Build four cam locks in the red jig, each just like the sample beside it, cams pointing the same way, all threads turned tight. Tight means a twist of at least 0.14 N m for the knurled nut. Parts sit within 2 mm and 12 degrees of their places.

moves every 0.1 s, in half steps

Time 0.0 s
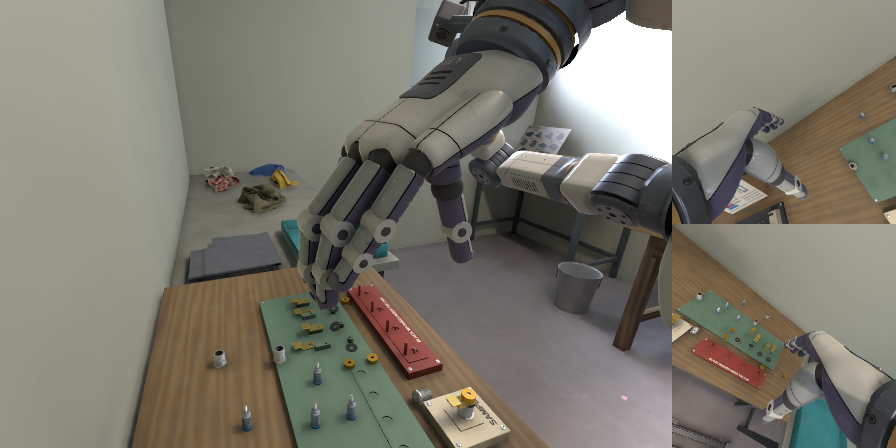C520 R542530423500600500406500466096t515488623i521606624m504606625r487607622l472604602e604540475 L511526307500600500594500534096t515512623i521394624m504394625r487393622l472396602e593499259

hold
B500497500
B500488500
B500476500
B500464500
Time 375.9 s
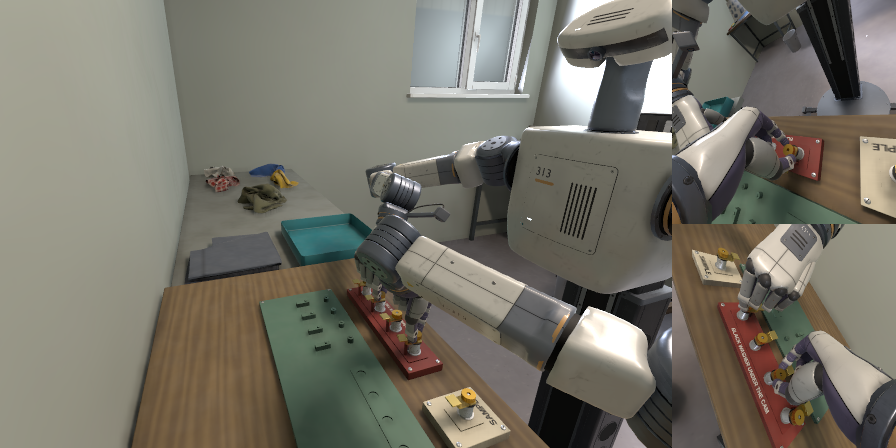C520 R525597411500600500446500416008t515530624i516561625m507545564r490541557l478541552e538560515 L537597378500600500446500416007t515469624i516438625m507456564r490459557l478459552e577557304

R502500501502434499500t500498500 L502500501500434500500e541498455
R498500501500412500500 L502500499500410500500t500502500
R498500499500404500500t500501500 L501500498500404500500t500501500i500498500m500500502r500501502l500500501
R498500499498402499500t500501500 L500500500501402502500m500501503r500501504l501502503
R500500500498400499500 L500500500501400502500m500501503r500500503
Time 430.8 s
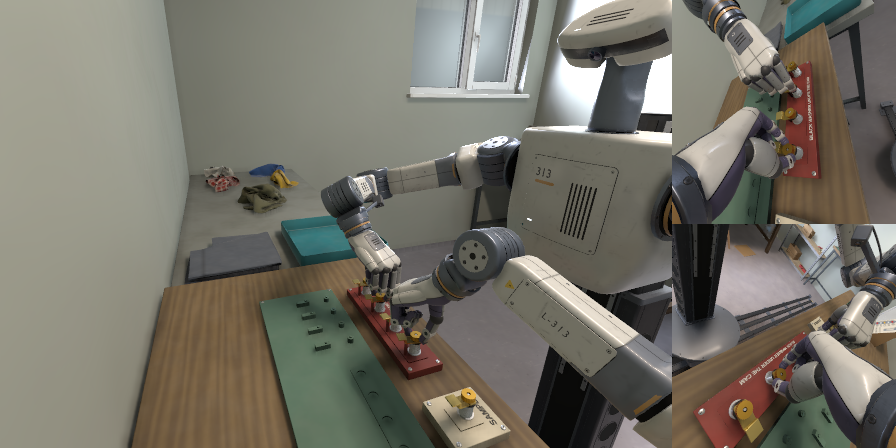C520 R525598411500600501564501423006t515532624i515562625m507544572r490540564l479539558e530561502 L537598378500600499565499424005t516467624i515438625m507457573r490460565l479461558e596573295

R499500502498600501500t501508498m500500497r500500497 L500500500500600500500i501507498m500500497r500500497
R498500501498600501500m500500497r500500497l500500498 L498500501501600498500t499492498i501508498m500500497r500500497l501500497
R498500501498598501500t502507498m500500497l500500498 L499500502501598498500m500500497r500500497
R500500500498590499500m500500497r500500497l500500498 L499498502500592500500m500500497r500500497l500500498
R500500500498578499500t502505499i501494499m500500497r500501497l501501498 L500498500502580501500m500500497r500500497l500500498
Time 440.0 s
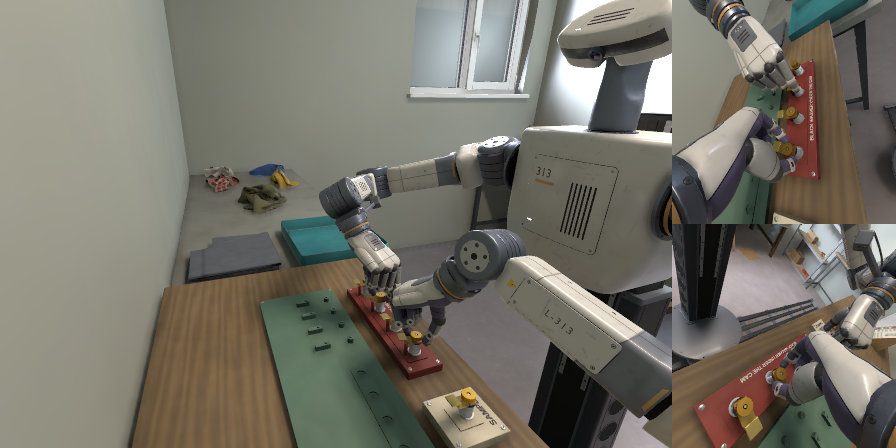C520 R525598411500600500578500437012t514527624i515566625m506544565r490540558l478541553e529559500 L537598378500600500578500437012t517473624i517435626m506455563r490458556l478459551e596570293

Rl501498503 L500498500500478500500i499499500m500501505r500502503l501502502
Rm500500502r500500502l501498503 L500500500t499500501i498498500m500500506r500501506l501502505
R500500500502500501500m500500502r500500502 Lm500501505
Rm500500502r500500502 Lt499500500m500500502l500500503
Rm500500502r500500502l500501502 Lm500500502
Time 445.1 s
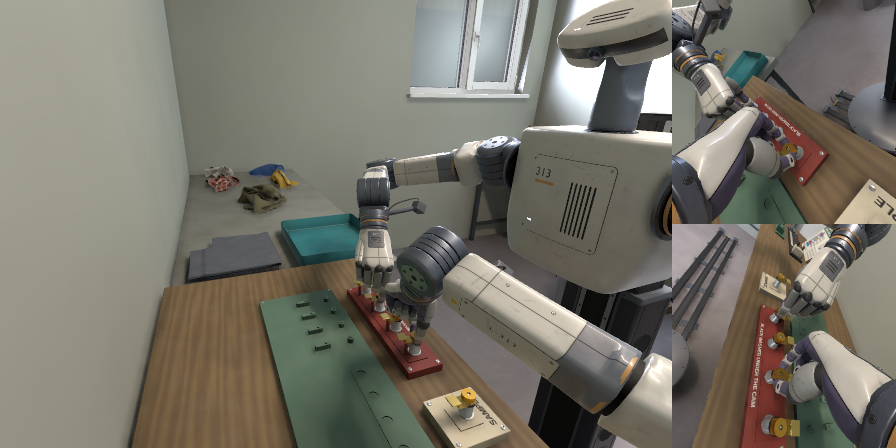C520 R525598411500600500495500400006t513532624i516560625m507544566r490541558l479539552e538556516 L536598378499600500495500400004t518467624i515439625m507456567r491460559l479461553e588567298

R500500500500522500500t505512497i501489497 L502500501500522500500t498482494m500500497r500499498l500499499
R500498500499518502500t506514496i502487496m500501498r499501499l500501499 L502500501500518500500
Rt506516495i502486495
Rt507519494i503484494r500501499l500501499 Lt497482493m500499498r499499499l500499499
R502500501i503483494r500502499l500501500
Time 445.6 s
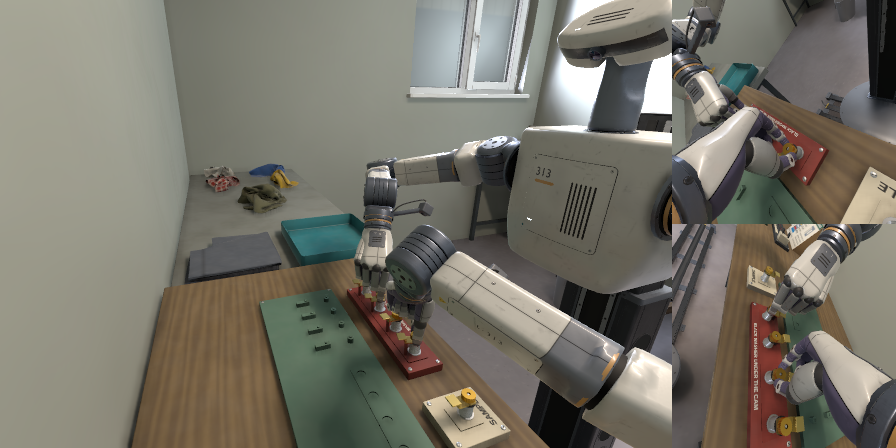C520 R525598411500600499483499401005t513532624i516560625m507545563r490542556l478541551e538556517 L536598378499600500484500401005t518467624i515439625m507455563r490459557l478459552e586567300

hold
Rt505515496i501487496 Lt497487496i503515495r500499500
R502500501501498498500t502505499i500496499r500499500 L502500501500498500500t499495499i501505499
R502500501502492499500t500499500i500501500 L502500501498492499500t500501500i500499500m500500501r500501500
R500500500502464501500t500496500i500503500 L500500500498466499500t500503500i500497500r500501500e518494480
R499502502500436500500t501496500i500503500 L501500498500436500500t500504500i500496500
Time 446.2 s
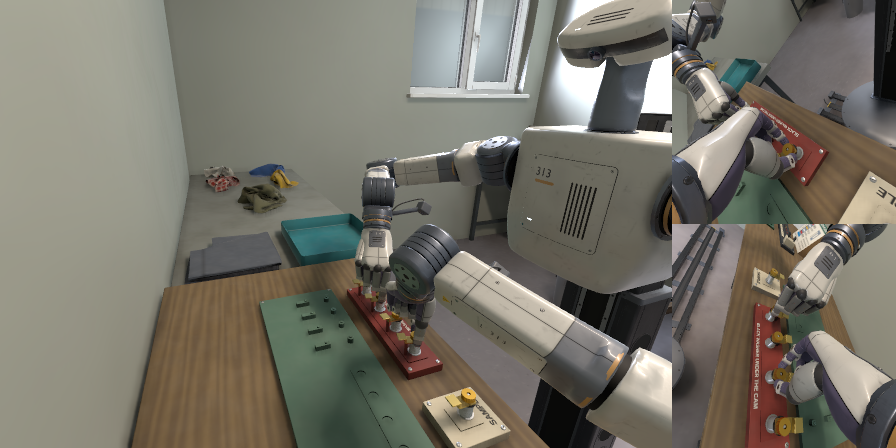C520 R525598411500600500493500400008t512530624i517562626m507545563r490542556l478542551e538556516 L536598378500600499493499400008t518469624i515437626m507455563r490459557l478459551e587566298

R499500502500420500500 L501500498502420501500
R501500498500416500500i500501499 L501500498502416501500m500501501r500500501l500501501
R499500498500416500500 L500498500500416500500t499501500i500499500m500502504r500502503l500501504
R498500499500422500500 L500500500500422500500t498501500m499502507r500501506l500501503
R498498499500448500500t501500500i499501500m500499505r500498503l501498502 L499500502502448501500i500499500m500502505r500500504l501501506
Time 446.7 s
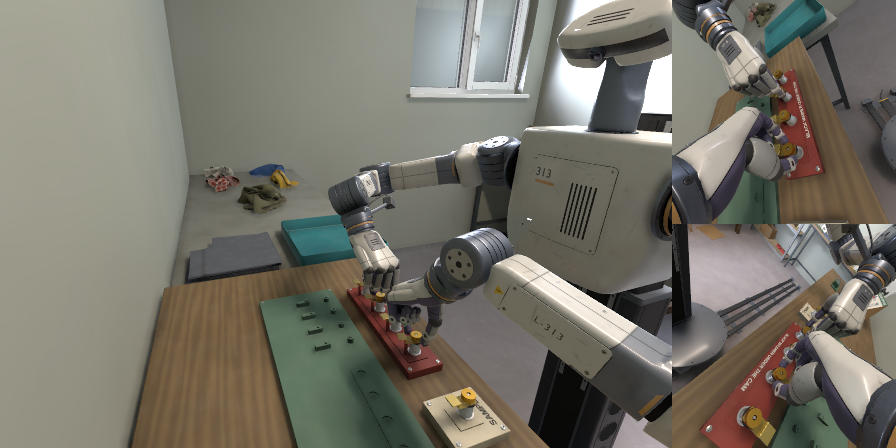C520 R525598411500600500559500419012t513528624i516564625m507545563r490542556l478542551e531558506 L537598378500600499559499419012t517472624i515434626m507457567r490461560l478460554e595567292

R500498500500478500500t501499500i499502500m500498507r500498506l500499503 Lt498501500m500500506r500500503
Ri499502501m499498508r500500505l501498506 L500498500m500499505r500500502
Rt501499501m499500506r500500503 Lr500500502l500500502
Rr500500502l500500503 Lr500500502
Rt501505500i500495500m500501503r500499504l500500503 Lt500496500i500506500r500499503
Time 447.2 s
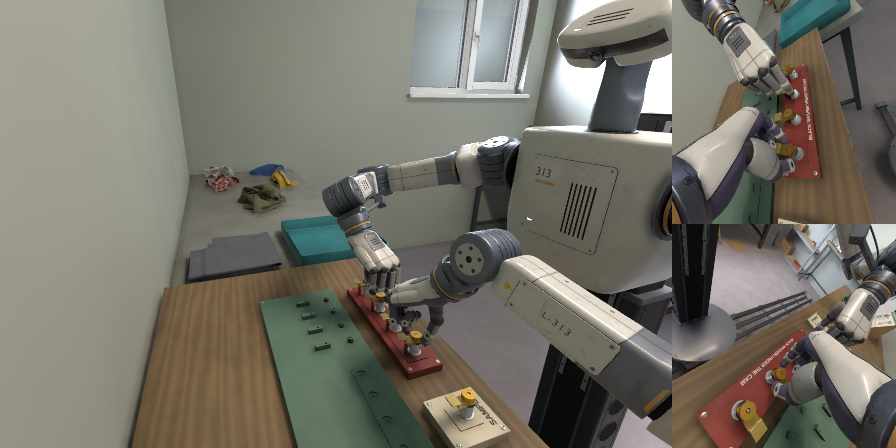C520 R525598411500600500566500425014t514527625i515567626m506543572r490540562l479539557e530559504 L536598378500600500566500425013t515473624i515433626m507456574r490460564l479461559e596567292

R500502500500502500500t501506500i500494500r500500504
R500500500500506500500t500506500i500494500 L500500500500504500500t500496500i500506500
R500500500500508500500t500505500i500498500 L500500500500508500500t500496500i501506500
R500500500500514500500t501503499i501495499e505494512 L500500500500516500500t500498500i501505499
R500502500500522500500t501510497i502487496m500500498r500500498l500500498 L500500500500522500500t501491497i502512496m500500498r500500498l500500499
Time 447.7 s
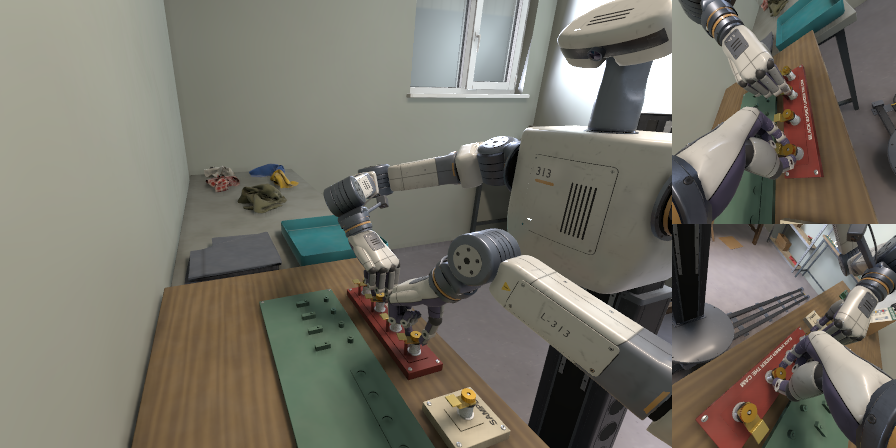C520 R525598411500600500562500422006t515532625i515563626m506544574r490540566l479539560e531558505 L536598378500600500562500422007t515470625i516439627m506456574r490459566l478461559e596567292

R500500500500528500500t502517494i503480493m500500497r500500497 L500502500500528500500t501483494i503518492m500500497r500500497l501500497
R499500502500530500500t502519493i503479492m500500497l501500497 L502500501500530500500t501481493i503520492m500500497
R499500502500530500500t503520493i503479492m500500497r500500497 L502500501500530500500t501481493i504521492m500500497r500500497l501499497
R498500501499530502500t505520493m500500497r500500497l501501497 L501500502500530500500i504521492m500500497r500500497
R498500499499530502500m500500497r500500497 L501500502500530500500t500482494m500500497l500500498
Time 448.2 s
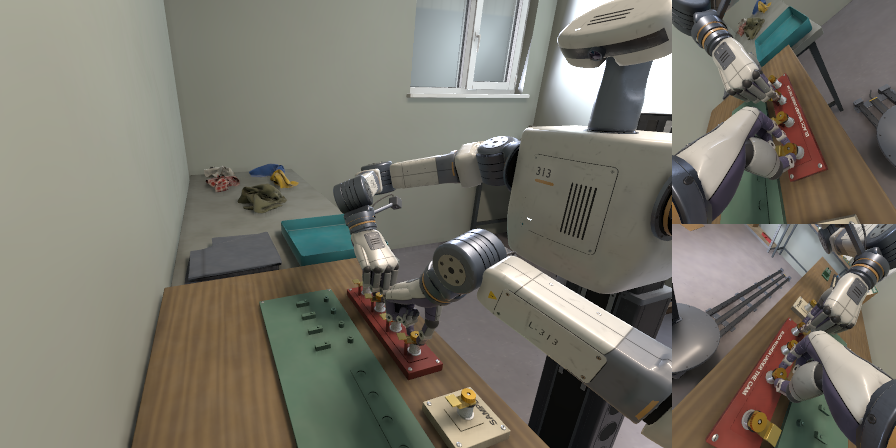C520 R525598411500600500541500409004t512533624i515561626m506544570r490540562l479539556e534557510 L536598378499600500541500409004t516467623i518440626m507456570r490460562l479460556e594566293

R498500501499532502500m500500497r500500497l500500498 L503500503499532498500m500500497r500500497l500500498
R498500501500530500500m500500497r500500497l500500498 L506500502499530498500
R499500502500528500500 L506500502501528498500m500500497r500499497l500499498
R504500501500524500500t506519493m500500497r500501498l500501498 L508500502500526500500
R506498502500522500500 L508500502500524500500m500500497r500499498l500499498
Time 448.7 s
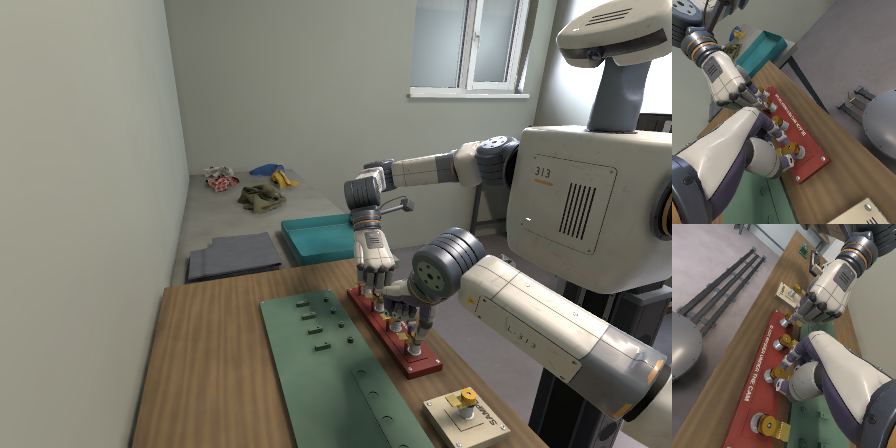C520 R524598411500600500517500401003t513534624i515560625m507544566r490540558l479540553e536556514 L536598378499600500518500402004t516467623i517440626m507456565r490459558l479459553e591566295

R504498501500516500500e504490509 L508500502498518499500
Rm500501498r499501499l500501499 Lm500499498r499499498l500499499
R504500501500504500500
L506500500501502498500
Rt508519493r500501499
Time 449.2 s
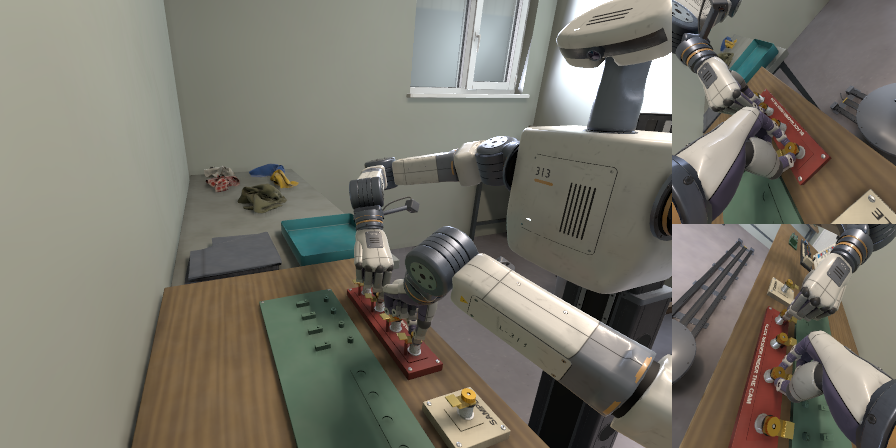C520 R524598411500600499509499400004t512534624i515560625m507545563r490542557l478542551e537555515 L536598378499600500510500400004t516467624i517440626m507455563r490458556l478458551e590566296

hold
Rt506514496i502485495 Lt501487496i502516494r500499500
R506498500502496501500t502505499i501495499 L508500502498498499500t500496499i500505499
R506498500502490501500t500499500i500501500r500499500 L506500502498490499500t500501500i500499500r500501500
R504500501500464500500t500497500i500503500 L506500500500464500500t500503500i500497500r500501500
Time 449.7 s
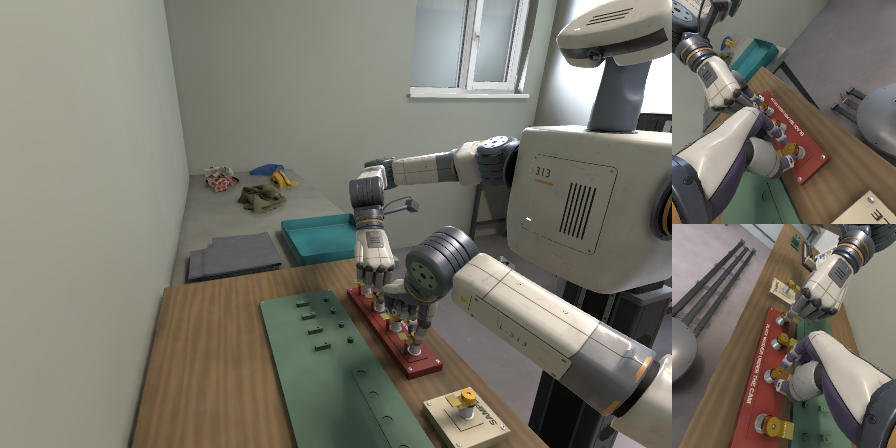C520 R525598411500600500512500401006t512533624i515561626m507545563r490542556l478542551e536555515 L536598378499600499512499401006t516468624i516439626m507455563r490458556l478458551e590566296

R502500501500436500500t501496500i500505500 L504502499500436500500t500504500i500495500
R502500501500420500500t502494500i499505499m500498503r500498503l500498504 L504500499500420500500
R501500498500416500500t502496500m500499503r500499506l500499503 L500500500500416500500
R498500499500416500500t502498500i500501500m500499507r500500505l501498506 L500500500502416501500i500498499m500501504r500500503l501502502
R498500499500420500500m500500504r500500504 L500500500502422501500t499501500i499499499m500501506r500501504l500501503
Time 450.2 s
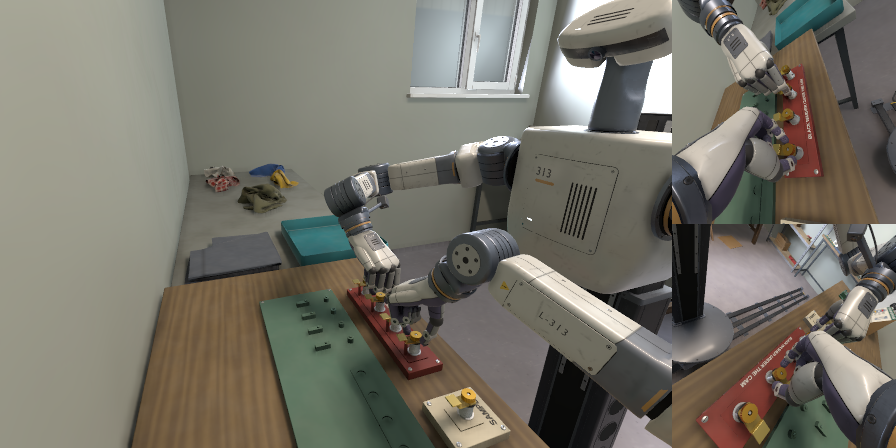C520 R525598411500600500568500427014t514527624i515568625m507544567r490540561l478540555e530558504 L536598378500600499569499427012t516472624i516434626m507455564r490459557l478459552e595567292

R500500500500448500500l501499504 L500498500502448501500m500500506l500502506
Rm500500502r500500502l500500502 L500498500500476500500i499500500m500500506r500501506
Rr500500502l500500502 Lm500500502l500500503
Rm500500502r500500502 Lm500500502r500500504l501500502
Rm500500502r500500502 Lm500500502
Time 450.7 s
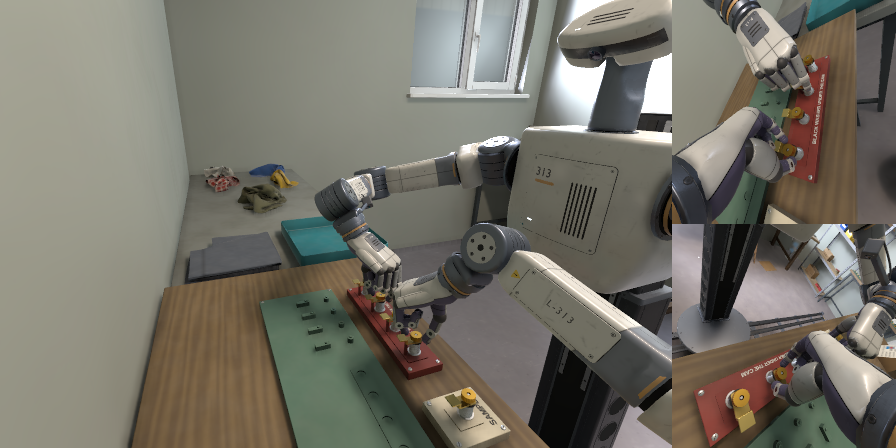C520 R525598412500600500583500445013t515527624i515567626m507543571r490540565l479539559e527559498 L537598378500600500584500445013t515472624i515433625m507456571r490460565l478460558e595569293

Rt500504500i500494500m499500504 Lt500497500i500504500m499501504r500500502l501501502
L500502500500502500500r500500501
R500498500500504500500i500494500 L499502502500506500500i500504500
R500498500500508500500t500504500i500499499 L500502500500508500500t500497500i500505500
R498500499500516500500 L500500500500514500500i500505500
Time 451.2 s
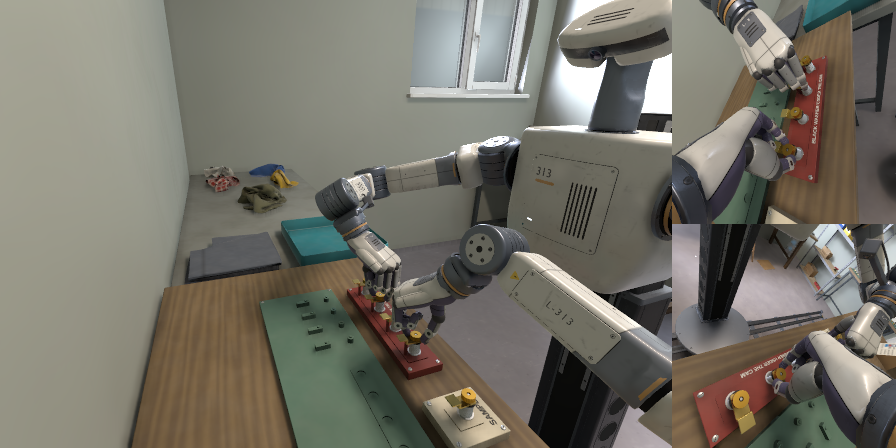C520 R525598411500600500582500442008t515530624i515563626m506543574r490540566l479539560e528559499 L537598378500600500582500443008t515470624i516437626m506457575r490460566l479461560e595569293

R500502500500522500500t500499500i500497499 L500500500500522500500t500501500i500501499
R500500500500528500500t501505498i502489497m500500498r500500499l500500499e510492524 L500500500500528500500t500494498i501508497m500499498r500500499l500500499
R500500500500530500500t502513496i503482495m500500497r500500497l500500497 L500500500500530500500t501486496i502514495m501500497r500500497l501500497
R498500499500530500500t502520493i503480493m500500497l501500497 L500500500500530500500t500490497i501509497
R499500502500530500500m500500497r500500497 L498500499500530500500t500493498i501506498m500500497r500500497l501499497
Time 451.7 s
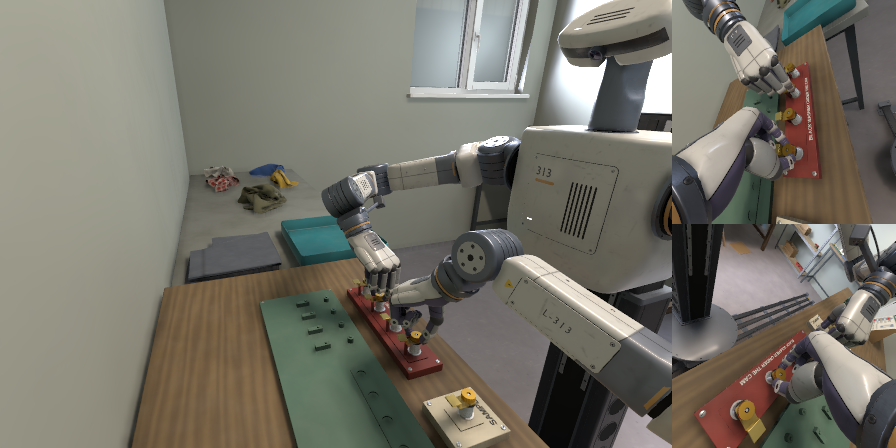C520 R525598411500600500566500425005t515531624i516559625m506544572r490540564l479539557e530558504 L537598378500600499567500426005t516468624i516439625m507457572r490460564l479461557e596567292

R499500502500530500500t503519493m500500497r500500497l501501497 L498500499500530500500m500500497r500500497l501500497
R499500502500530500500m500500497 L498500499500530500500i501507498m500500497
R498500499500528500500m500500497r500500497l500500498 L499500502500530500500m500500497r500500497l500500498
R498500499500526500500t504518494m500500497r500500497l500500498 L499500502500526500500
R498500499500526500500 L500500500500524500500m500500497r500499497l500499498
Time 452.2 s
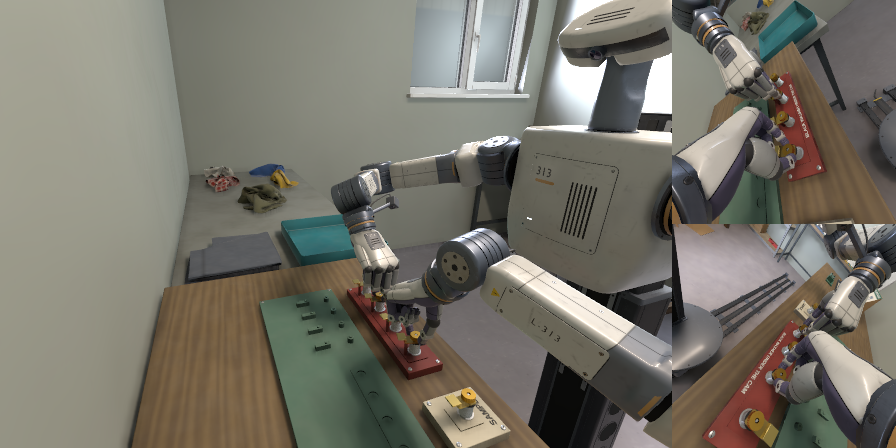C520 R525598411500600500546500411005t513532624i516560625m506544568r490540559l479540554e533557509 L536598378499600499546500411006t517468624i516439625m507456568r490460560l479461554e594566292

R498500501499522502500m500500497r500501498l500501498 L500500500501522498500
R498500501499516502500 L499500502501516498500t497492498i501509497m500500497r500499498l500499498
Rt506519494m500500497r499501498 L499500502500508500500t497490497i502511496m500500497
R498500501500504500500 Lt497488497i502513496r500499499l500499499
Rt508519494m500501498r500501499l500501499 Lt498485495i503514495m500499498
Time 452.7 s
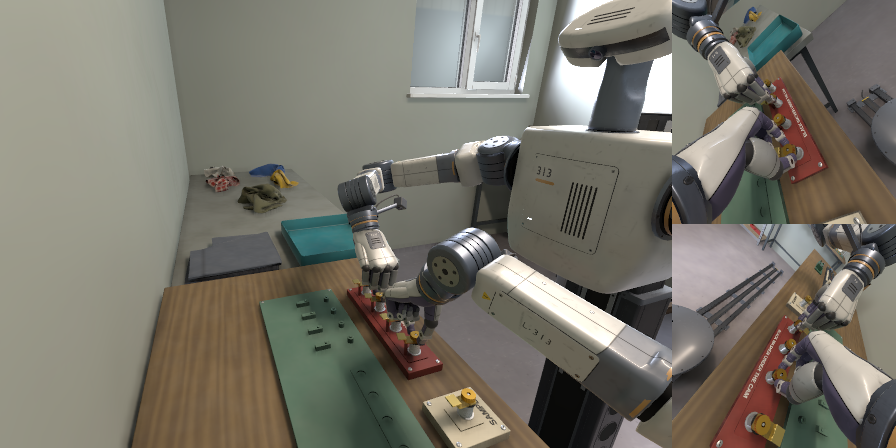C520 R525598411500600500535500406005t512532624i516559625m506544564r490541557l479541552e535557511 L536598378499600500536500407005t517468624i516440625m507456564r490459557l479459551e593566293

Lt498484494i503516494r499499499l500499499
Rt506514496i502486495 Lt498487496i502513496
R496500501500498500500t502505499i501495499m500499500 L500500500t499496499i500505499r500500499l500501500
R498500501500494500500t500499500i500501500m500499501r499499500l500499501 L500500500500496500500t500502500i500499500m500501501r501501501l500501501
R498500499500488500500t500497500i500503500 L500500500500488500500t500504500i500497500e501492496
R498500499500482500500t500495500i499504500 L500500500500482500500
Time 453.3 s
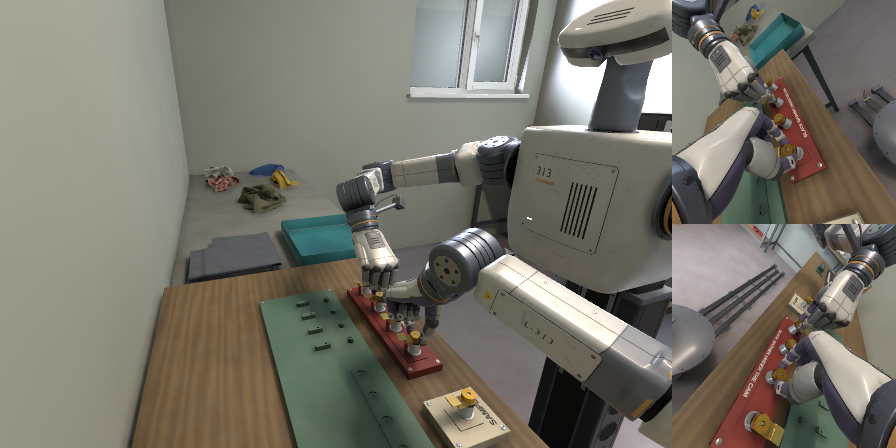C520 R525598411500600500539499408008t511530624i516562626m506544563r490541557l478541552e534557511 L537598378499600500539500408008t518470624i515438625m507456563r491459557l478459552e594565293

R498500499500486500500 L498500499500486500500
Rt500499500 Lt499500500i500498500m500500502r500500502l501500502
R500500500502498501500t502500500i500502500m500500502r500500502l501500502 Lt499501501i500498500m500500505l500500503
Rm500500504r500500505l500500502 Lt498501501m500500504r499500504l500501503
Rt503500501l501499505 Li499499500m499500507r499501504l500501505
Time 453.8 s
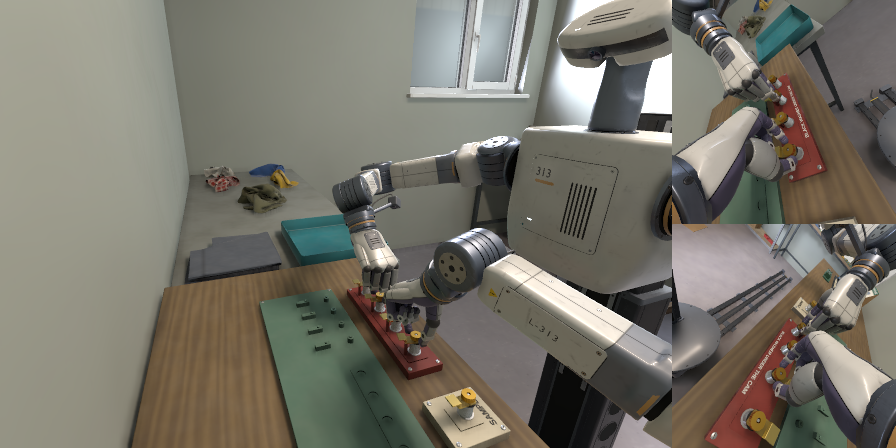C520 R525598411500600500545500410013t513527624i515566626m506544565r490540559l478541553e533557509 L536598378499600500545500410012t516473624i516434625m507456567r491459560l478460554e594565292

Rt502504501i500494500m500500509r500500507l501499506 Lt499495500i500504500m499500507r499500506l501501505
Ri500494500l501499505 L502500501t499494500
R500500500500504500500t501506500i500494500 L502500501500504500500r500500503
R500500500500510500500t500506500i500498500 L500500500500508500500i500504500
R500500500500516500500t501505498i501493498e506488516 L500500500500516500500t501494498i501507498m500500499r500500499
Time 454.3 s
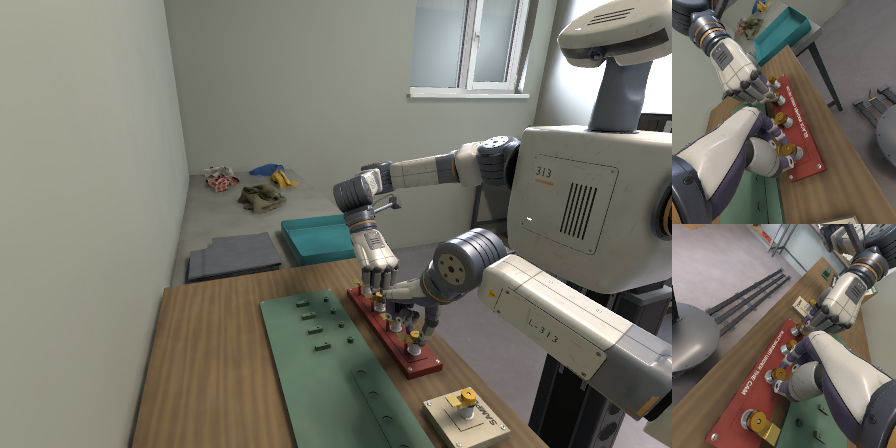C520 R525598411500600500542500409007t514531625i515562626m506544574r490540566l479539560e533557510 L537598378499600500542500409007t515469625i515437626m506457574r490460566l479461559e594565292

R500500500500522500500t501512496i502485495m500500497r500500498l500500498 L500500500500522500500t501486495i502514495m500500497r500500497l500500498
R500502500500528500500t503519493i504479492r500500497l501500497 L500500500501528498500t502480493i503519493
R500500500498530499500t503520493i504479492m500500497 L500498500501530498500m500500497r500500497l501500497
R501500502500530500500t503514496i502486495m500500497r500500497l501501497 L501498502500530500500m500500497r500500497
R501500502500530500500t503511497i501488496m500500497r500500497 L501498502500530500500t501484494i503517494m500500497l501499498
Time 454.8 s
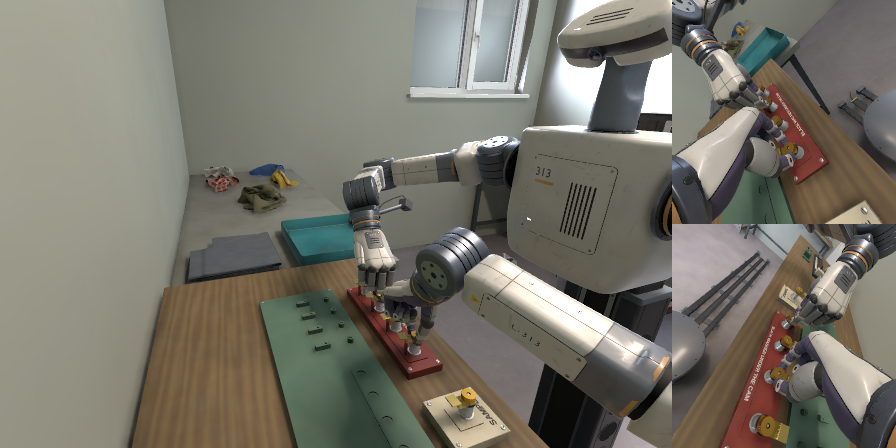C520 R525598411500600500520500402004t513533624i517560626m506544571r490540563l479539556e536555514 L536598378500600500521500402003t516466624i515439625m506456570r490460562l479461556e591565294

R502500501499530502500t504509498i501490497m500500497l500500498 L504500501500530500500t501482494i503518493m500500497r500500497l500500498
R502500501499530502500t505511497i502488496m500500497r500501497l500500498 L504500501500530500500m500500497l500500498
R504500501500528500500t505514496i502486495m500500497l500500498 L504498501498530499500m500500497r500499497l500500498
R504500501500528500500t506516495i502484494m500500497r500501497l500501498 L504498501498528499500m500500497r500499497l500499498
R504500501500524500500t506518494i502483493m500500497l500501498 L506500502500526500500
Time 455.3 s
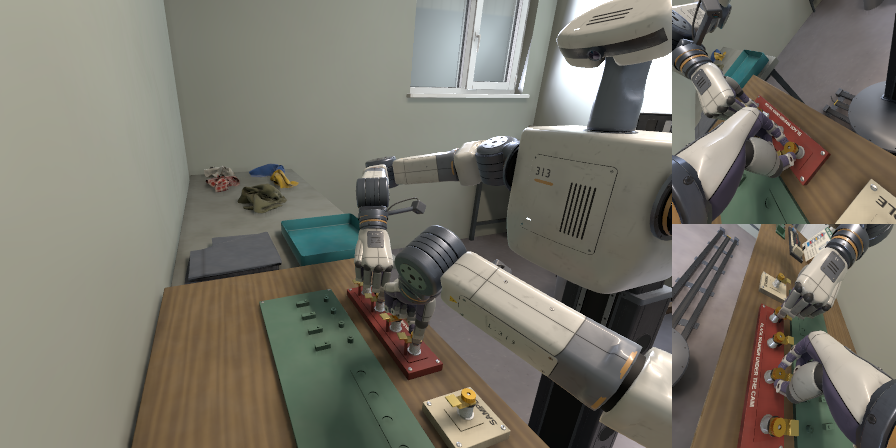C520 R525598411500600500495500400005t512532624i516560625m506544566r490541558l478540553e538555516 L536598378499600499496499400003t517466624i515439625m506456566r490459558l479460553e587564297

R502500501500522500500t508520493i503481492m500500497r500501498 L506500502500524500500t499483494m500500497r500499498l500499498
R504498501500516500500m500501498l500501499 L506498500501518498500
Ri503482493r500501499l500501499
Rr500501499 Lm500499499r499498499l500499499
hold
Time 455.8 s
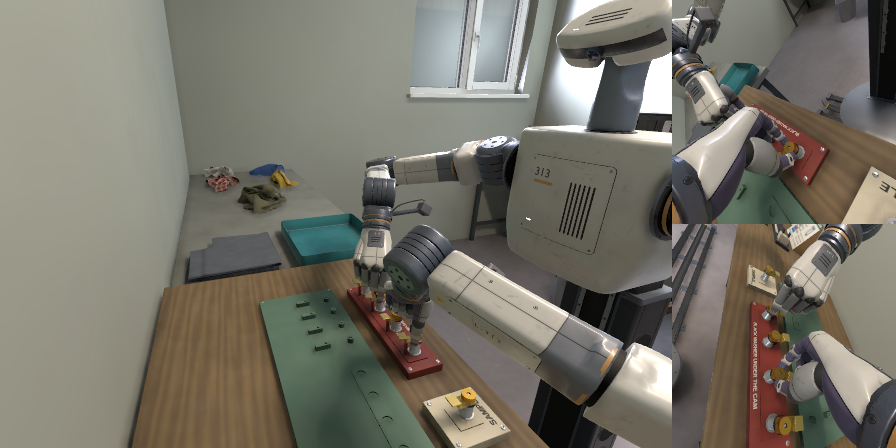C520 R524598411500600500484500401005t511533624i518560625m506545563r490542556l478542551e538555517 L536598378500600500484500401004t517466624i515439625m506456563r490458556l478459551e585565299

Rt510519493
Rt508515496i501485495 Lt499487495i503514495
Rt503505499i500495499 Lt500496499i501505499
R504500499500492500500t499499500i500501500 L506500500498492499500t500501500i500499500r500501500
R504500501502464501500t500497500i500503500 L504500499498464499500t500503500i500497500
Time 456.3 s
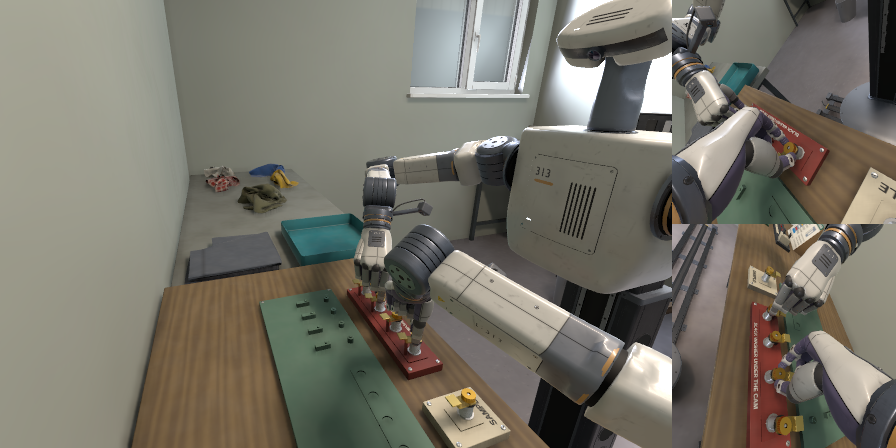C520 R525598411500600500486500401007t511532624i517561626m506545563r490543556l478542551e538555517 L536598378500600500485500401006t517467624i515437626m506455562r490457556l478458551e586564299

R502500501502436501500t500495500i500504500 L502500499499436502500t500504500i500496500
R500500500500420500500t503495500i499505499m500499505r500498504l501498504 L501500498499420502500
R499500498500416500500t503497500i498504499m500500506r500499504l500499503 L500500500502416501500i500499500
R498500499500416500500t503499500m500500506r500500505l501498506 L500500500502416501500t499502500m500501505r500500503l501502502
R498498499500420500500t502500500i499500500r500499505l500500503 L500500500502420501500m500501506r500501503l501503504
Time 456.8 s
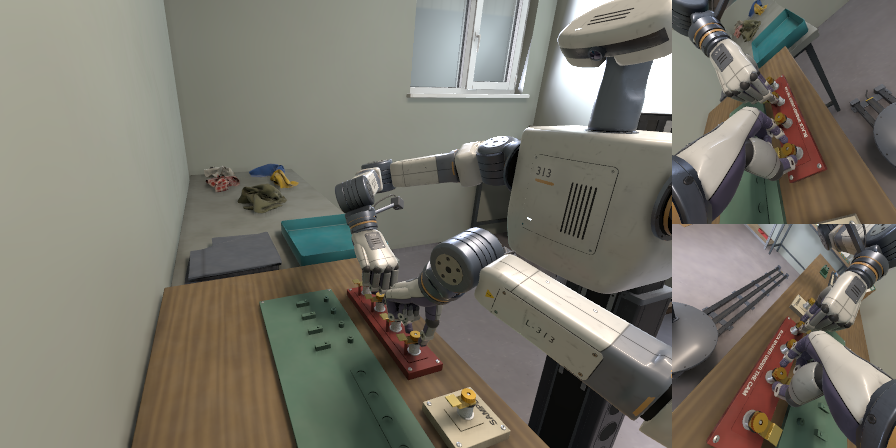C520 R525598411500600500547500412015t513526624i515567625m506545568r490542560l478540555e533557509 L537598378500600499547499412012t517471624i515434625m506455563r490458556l478459551e594565292

R500498500500448500500m500500502r500499505l500500503 L500498500500448500500r500502507l500501504e508498492
R500500500500478500500m500500502r500498503l500500502 L500500500500478500500t499501500r500500505l500501503
Rm500500502r500500502 Lt499501500m500502504r500500503
Rm500500502 Lm500502504r500500502l501500502
Rm500500502l501500501 Lm500501504r500500502l501500502
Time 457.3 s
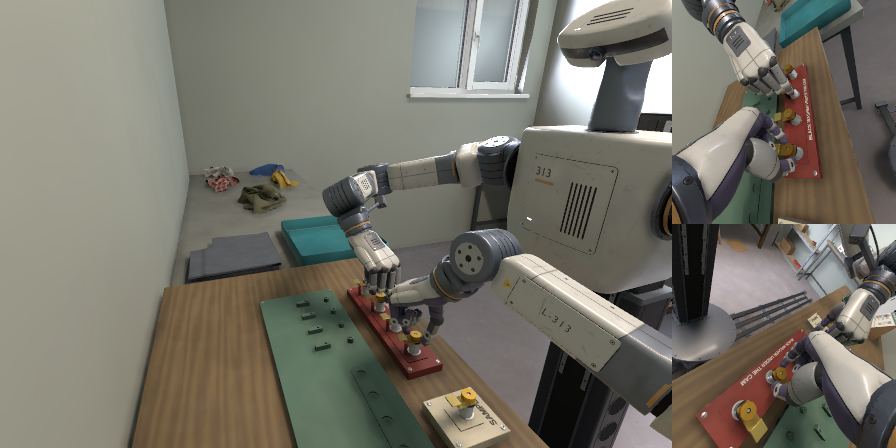C520 R525598412500600500566500425014t514526624i515567625m507544572r490540565l478540558e530558504 L537598378500600500566500425012t515473624i515434625m506458571r490459563l478461556e595565291

Rt501504500i500496500m500499503l501499501 Lt500495500i500505500m500498504r500501503l501500504
R501500498500502500500 L500500500500502500500
R500500500500504500500i500496500 L502500501500504500500i500505500l500500502
R500500500500508500500t500503500i500496500 L502500501500508500500t499496500i500506500
R500500500500516500500t500503500i500496500 L500500500500514500500t500496499i501505499m500500499
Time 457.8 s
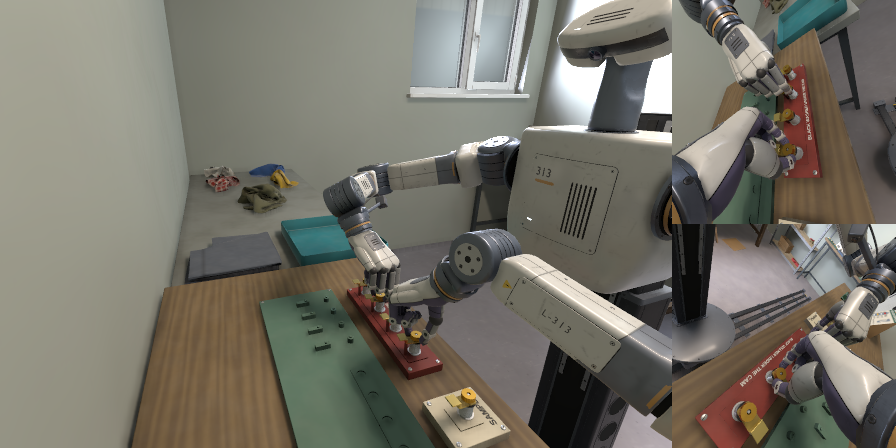C520 R525598411500600500564500423008t515530624i515563625m507543574r490540566l479539559e530558505 L537598378500600500564500423007t515469625i515438626m506456575r490460566l479461560e595565291

R500500500500524500500i500501500 L498500499500522500500t501489497i502512496m500500497r500499498l500500498
R499500502500528500500t500503499i500496499e511490522 L500500500500528500500t502482493i503518492r500500497l501500497
R498500501500530500500t501510497i502488496m500500497r500500498l500501498 L500500500500530500500t502481493i503519492m500500497r500500497
R500500500500530500500t502516494i503481493r500500497l500500497 L500500500500532500500t502480493i504520493m500500497r500500497l501499497
R500500500500530500500t502517494i503480493m500500497 L499498502500530500500m500500497r500500497
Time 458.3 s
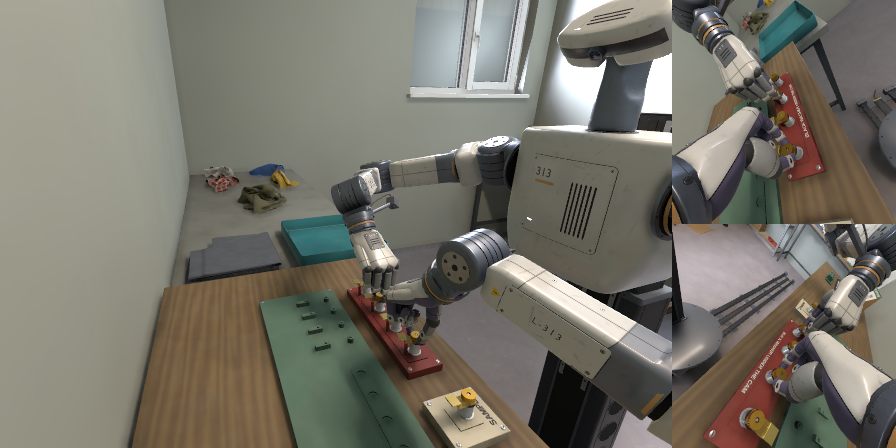C520 R525598411500600500545500411005t514532624i516561625m507544572r490540564l479539558e533556509 L537598378499600500545500411004t516467624i516439625m507456571r490460562l479461556e594564292

R500500500500530500500t503518494m500500497r500500497l501500498 L499498502500530500500m500500497r500500497l500500498
R500500500500530500500t504518494m500500497r500500497l501501498 L501500502501530498500i502520492m500500497r500500497l500500498
R498500501499530502500t505518494i503482493m500500497l501501498 L504500501501530498500
R498500501499528502500t506519494m500500497r500500497l500500498 L504500501500528500500t499481493m500500497r500499497l500499498
R498500501500524500500 L504500501498526499500
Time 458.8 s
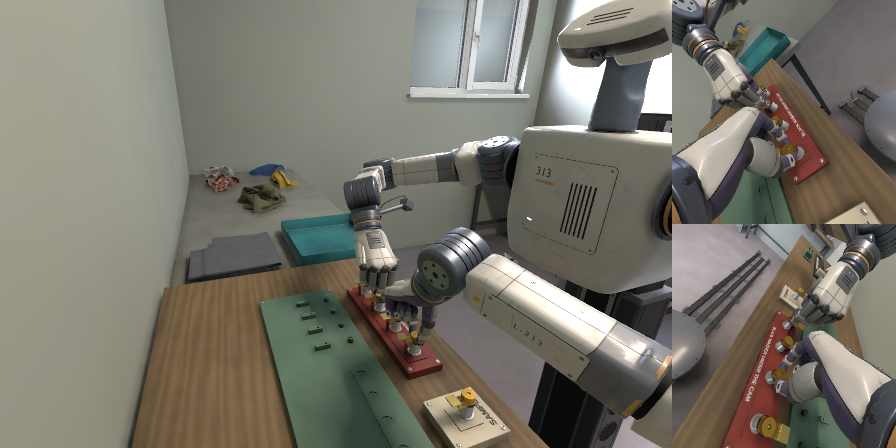C520 R525598411500600500521500402005t512532624i516560625m507544568r491540560l479540554e536555514 L536598378499600500522500402005t518467624i517439626m507456566r490460558l479460553e592564293

R498500501500522500500t507519494m500500497r499501497l500500498 L501500502498522499500m500500497l500499498
R498500501500516500500 L501500502501518498500
R498500501499510502500m500500497l500501498 Lm500499498r500499499l500499499
hold
Rt507519493m500501498r500501499l500501499
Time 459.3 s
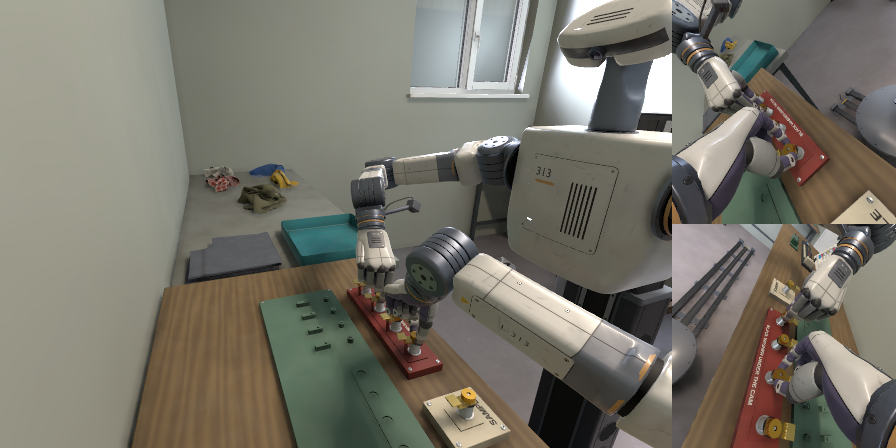C520 R525598411500600500510500400005t513532624i516560625m507544564r490541557l479541552e537555515 L536598378500600500510500400005t519467624i517439626m507455563r490459556l478458551e590564295

R499500502500500500500 Lt497481494r499498499
Rt505515496i502487496 L504500501498500499500t497485495i501515494r500499500
R498500501500498500500t502505499i501495499 L502500501498498499500t499495499i500505499
R498500501500490500500t500499500i500501500m500499501r500499501 L502500501498492499500t500501500i500499500r500501500
R499500502502464501500t500497500i500503500 L502500501500466500500t500503500i501497500r500501500
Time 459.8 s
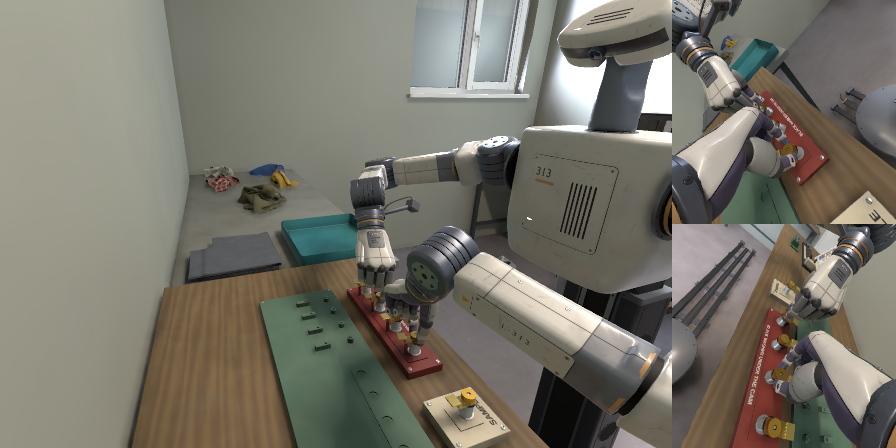C520 R525598411500600499512499401007t513531624i516561626m507545563r490542557l478541551e537555515 L536598378500600500512500401007t519469625i516438626m507455563r490458556l478458551e590564295

R498500499502436501500t500496500i500503499 L501502498500436500500t500505500i501495500
R498500499500420500500e469506454 L501502498500420500500
R501500498500416500500 L501500498500416500500t499502500m500501502r500501502l500501501
R500500500500416500500i499502500m500500503r500500502l500499501 L500498500500416500500t498500500i499499500m500501506r500501504l501502503
R500500500500422500500t501499500m500499505l500500503 L500498500501420502500t497500500i498499500m500502507r500501503l501502506
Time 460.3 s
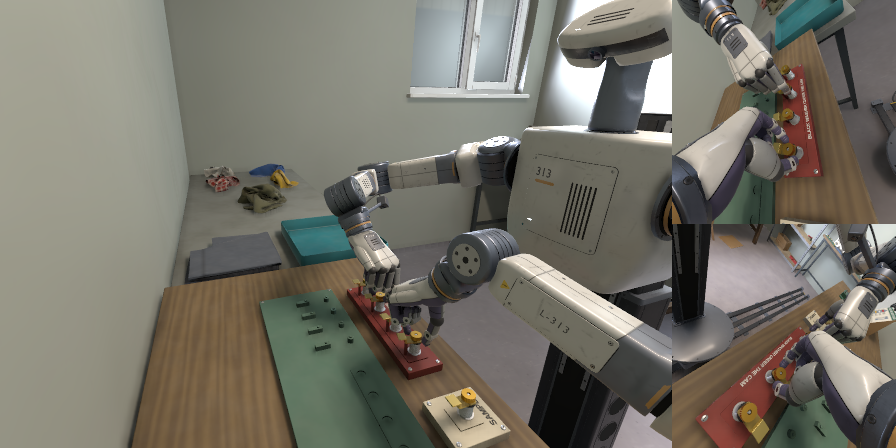C520 R525598411500600500569500428012t513527624i516565625m507544565r490541558l478541552e530557504 L537598378500600499569499427013t518473624i517433626m507456565r490459558l478459552e595565291

R500500500501450498500m500500505l500499503 L499500502501448502500i498500499m500501507r500500506
R500500500500478500500m500500502r500500502l500500503 Lt498500500m500500502
R500500500m499500502 Lm500500502r500500504l500500502
Rr500500502l501500501 L500500500m500500502l500500502
Rm500500501r500500502
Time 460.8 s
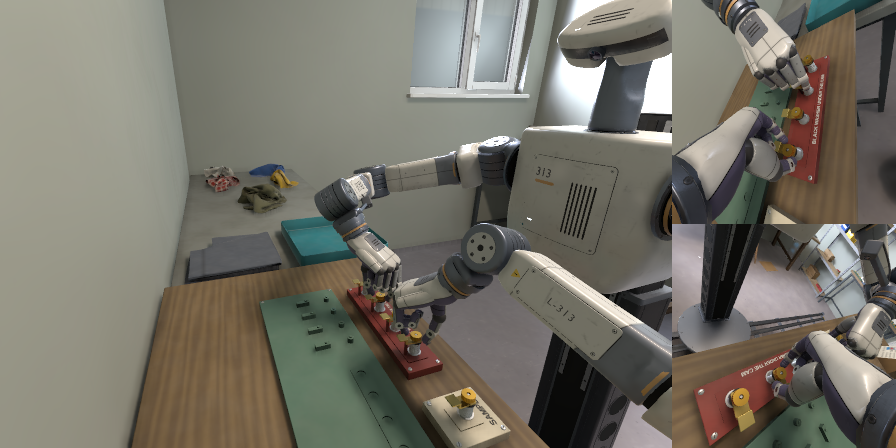C520 R525598412500600499584500445013t514527624i515566625m506543570r490541561l478540555e527558498 L537598378499600500583500445013t515473624i515433625m507457572r490460564l479461558e595566292

Rt501504501i500497501m500501505r500500505l501499504 Lm500500502r500500501
R500500500500502500500
R500500500500504500500t501504500i501496500r500500503
R500500500500508500500t500506500i500498500
R500500500500516500500
